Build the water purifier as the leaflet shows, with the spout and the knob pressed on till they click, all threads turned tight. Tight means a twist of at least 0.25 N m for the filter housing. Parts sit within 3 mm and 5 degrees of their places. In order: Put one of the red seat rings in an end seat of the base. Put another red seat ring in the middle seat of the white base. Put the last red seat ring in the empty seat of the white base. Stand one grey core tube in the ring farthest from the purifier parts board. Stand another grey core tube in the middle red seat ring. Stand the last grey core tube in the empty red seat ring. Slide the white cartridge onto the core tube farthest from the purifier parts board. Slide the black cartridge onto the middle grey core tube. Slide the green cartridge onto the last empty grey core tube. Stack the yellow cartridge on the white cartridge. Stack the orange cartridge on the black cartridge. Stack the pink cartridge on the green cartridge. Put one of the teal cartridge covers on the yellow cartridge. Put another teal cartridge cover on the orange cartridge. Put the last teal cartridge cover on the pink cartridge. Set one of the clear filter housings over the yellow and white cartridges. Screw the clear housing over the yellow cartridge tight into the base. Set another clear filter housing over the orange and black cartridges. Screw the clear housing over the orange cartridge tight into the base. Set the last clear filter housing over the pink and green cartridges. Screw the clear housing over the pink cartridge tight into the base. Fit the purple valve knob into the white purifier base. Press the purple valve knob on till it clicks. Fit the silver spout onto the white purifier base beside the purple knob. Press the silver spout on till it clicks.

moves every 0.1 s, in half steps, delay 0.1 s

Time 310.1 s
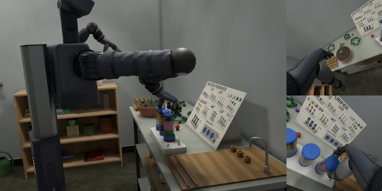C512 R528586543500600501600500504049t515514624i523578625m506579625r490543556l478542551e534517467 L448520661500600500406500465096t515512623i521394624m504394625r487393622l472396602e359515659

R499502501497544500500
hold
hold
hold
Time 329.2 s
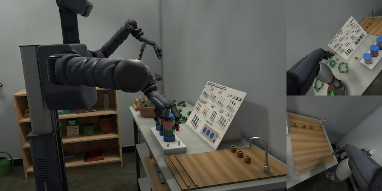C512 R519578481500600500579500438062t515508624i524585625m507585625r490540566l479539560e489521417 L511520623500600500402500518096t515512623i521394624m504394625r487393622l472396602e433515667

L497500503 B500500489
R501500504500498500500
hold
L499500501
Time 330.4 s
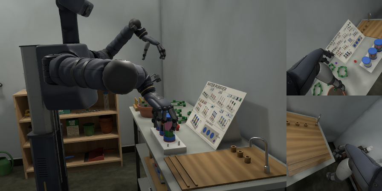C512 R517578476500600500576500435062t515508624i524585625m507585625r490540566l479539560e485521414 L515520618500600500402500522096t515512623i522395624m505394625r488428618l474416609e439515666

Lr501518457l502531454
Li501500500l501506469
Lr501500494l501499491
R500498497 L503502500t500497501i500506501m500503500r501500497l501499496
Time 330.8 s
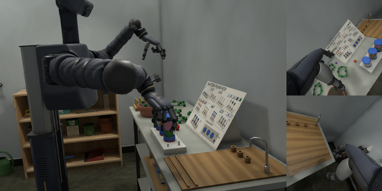C512 R517578476500600500576500435062t515508624i524585625m507585625r490540566l479539560e485521414 L515520618500600500402500522096t515512623i524395624m506394625r489460568l478461562e439515666

R504486475 L519524507t500489501i500515501m500512500
R510470445 L537552515503498500500t500489501i500514501m500512500r500500499
R514458423 L551572521t500488500i500511500m500512500
R515452412 L560582522504496499500t500489500i500511500m500512500
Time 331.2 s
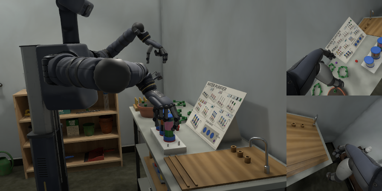C512 R518573469500600500576500435062t515508624i524585625m507585625r490540566l479539560e480519409 L520527621500600501402499521080t515502624i524409626m506405625r490460566l479461560e439516666

R516450407 L562586525t500487500i500511500m500512500
R518448409 L564586526503498497500t500487500i500505500m500512500
R516450410e421480463 L565586528503496497500t500495500i500505500m500505500
R516450410 L565588525504496499500t500497500m500504500
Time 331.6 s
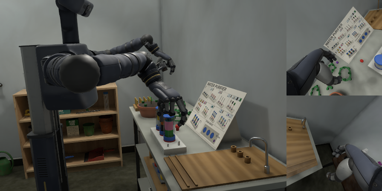C512 R522563450500600500576500435062t515508624i524585625m507585625r490540566l479539560e462516397 L534545626500600503402500519053t515487624i524419626m506419625r490460566l479461560e441517666

R518450409 L565586525504496499500t500498500i500502500e536514495
R516450410 L567586524506498497500t501481497i499509499m500510498r500500498l500500498e539512492
R514458420 L565586525506498497500t500497500i500502500m500502500r499500500l500500499
R511466437 L565588525503496497500t500502500i500499500m500499500l500501500
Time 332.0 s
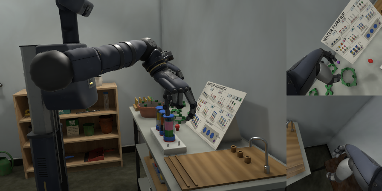C512 R525552431500600500576500435062t515508624i524585625m507585625r490540566l479539560e448513392 L548564632500600507401499517037t516478624i523426625m506426624r490460565l479461559e449521664

R508480464 L565586525503496497500r500500501l500500501
R502492487 L565588525504498499500
L565586525504498499500
L565586525503496497500
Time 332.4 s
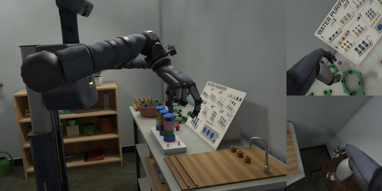C512 R526549424500600500576500435062t515508624i524585625m507585625r490540566l479539560e444513391 L561582637500600509401499515046t515484624i523423625m506422625r490460566l478461560e459527661

L565584525504496496500
R500500500 L567586524506496497500
L567586524e565540450
L567584524503496497500e568538441
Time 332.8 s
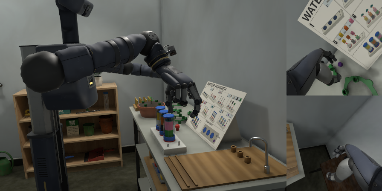C512 R526549424500600500576500435062t515508624i524585625m507585625r490540566l479539560e444513391 L575601643501599512401499512047t515484624i523422625m506422625r490460566l478461560e471536653

L558574523
L547560517504498499500
L528534510
L513510502
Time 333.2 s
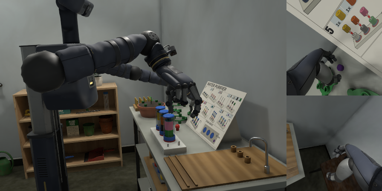C512 R527549424500600500576500435062t515508624i524585625m507585625r490540566l479539560e444513391 L586616647501599514401499511047t515484624i523422625m506422625r490460566l478461560e485544640

hold
hold
hold
hold
hold
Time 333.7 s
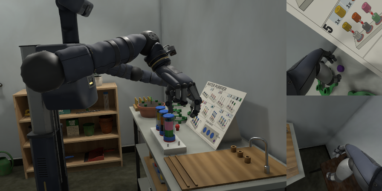C512 R526549424500600500576500435062t515508624i524585625m507585625r490540566l479539560e444513391 L586616647501599514401500511047t515484624i523422625m506422625r490460566l478461560e486545638

R501500499 L501498499
hold
hold
hold
L497514500t500494500i500505500m500505500
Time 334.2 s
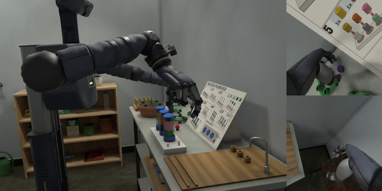C512 R527549424500600500576500435062t515508624i524585625m507585625r490540566l479539560e444513391 L587616647501599514401500511047t515484624i523422625m506422625r490460566l478461560e487545638

L494526500
L494530500i500505500
L497524500t500496500i500505500m500505500
L500518500i500505500
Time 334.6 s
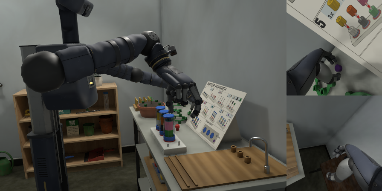C512 R527549424500600500576500435062t515508624i524585625m507585625r490540566l479539560e444513391 L586620647501599514401500511037t515479624i523427625m506427625r490460566l478461560e487547637

L501510499t500497500i500505500m500505500
L500504500t500497500i500505500m500505500
Lt499496500i500505500m500505500
Li500506500m500505500
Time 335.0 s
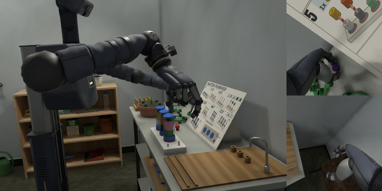C512 R527549424500600500576500435062t515508624i524585625m507585625r490540566l479539560e444513391 L586623647501599514401500511028t516476624i523433626m506432625r490460566l478461560e487548635

Lt500496500i500506500m500505500
Lt500499500i500506500m500505500
Li500502500m500501500
L499498501t501494499i500502499m500501499r500500499l501500499
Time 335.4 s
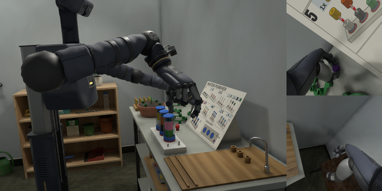C512 R527549424500600500576500435062t515508624i524585625m507585625r490540566l479539560e444513391 L586622647501599514401500511021t515474625i524438626m506437626r490460566l478461560e487548635

L499490501t501488497i499503498m500502498r500500497l501500497
L500468500t501487497i499505498m500504498
L501444499t501493498i499504498m500503498r500500497l501500497
L501430499t500493499i499506499m500505499r500500497l501500498
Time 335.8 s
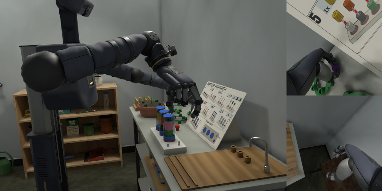C512 R527549424500600500576500435062t515508624i524585625m507585625r490540566l479539560e444513391 L586621647501599514401500511019t515471624i524438626m506437625r490460564l479461558e486547637

L500430500l500500498
L500430500r500500497l500500498
L500430500e492464521
L500428500t501491498i500504499r500499497l500499498
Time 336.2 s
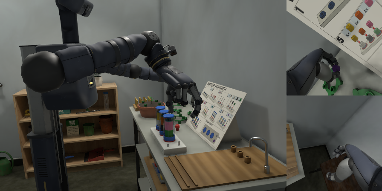C512 R527549424500600500576500435062t515508624i524585625m507585625r490540566l479539560e444513391 L586605647501599514401500511019t515472625i524439626m506438625r490460561l479461555e484540643

L499428501
L500430500
L500430500i499504498r499499499l500499499
L499430496
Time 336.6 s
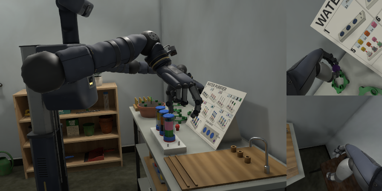C512 R527549424500600500576500435062t515508624i524585625m507585625r490540566l479539560e444513391 L586590647501599514401500510018t515472625i524439626m506438626r490459558l479460553e482533646

L495432491
L490436480t501491498m500504498r500499499l500499499
L487442474
L490464482t502490497i499505499r500499499
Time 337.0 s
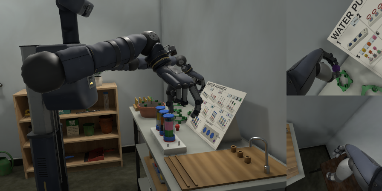C512 R527549424500600500576500435062t515508624i524585625m507585625r490540566l479539560e444513391 L585576645501599514401500511018t515472625i524439625m506438625r490458557l478459552e481529648

Lr500499499
Lm500505498
hold
Lt500490498
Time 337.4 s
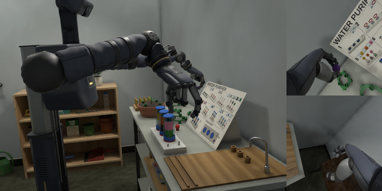C512 R527549424500600500576500435062t515508624i524585625m507585625r490540566l479539560e444513391 L584571643501599514401500510018t516471624i524439626m506438625r490457556l478458551e480527649

Li499506498
hold
L499500499
Lt501489497
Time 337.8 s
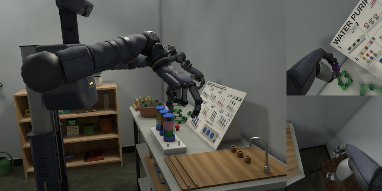C512 R527549424500600500576500435062t515508624i524585625m507585625r490540566l479539560e444513391 L584571643501599514401500510018t515472624i524439626m506438625r490457556l478458551e480527649

Lm500506498
hold
hold
L485482468500502500500e490484509
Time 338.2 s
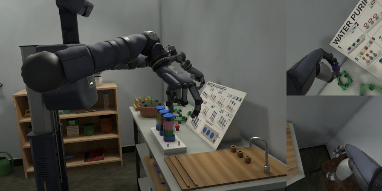C512 R527549424500600500576500435062t515508624i524585625m507585625r490540566l479539560e444513391 L583571643501599514401500511018t515471624i524439626m506438625r490457556l478458551e480527649

L467468433500504500500e478480517
L453474411500506500500
L447494402500506500500
L448506399499506501500
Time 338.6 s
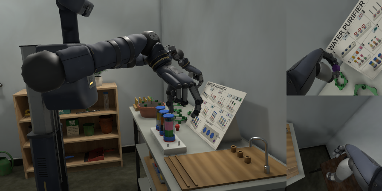C512 R527549424500600500576500435062t515508624i524585625m507585625r490540566l479539560e444513391 L578567631502599514401500513018t515471624i524439626m507438625r490457556l478458551e477525652

R501500501 L450512399499506501500
L450512399499506501500
L449512398500508500500
L448510397500508500500
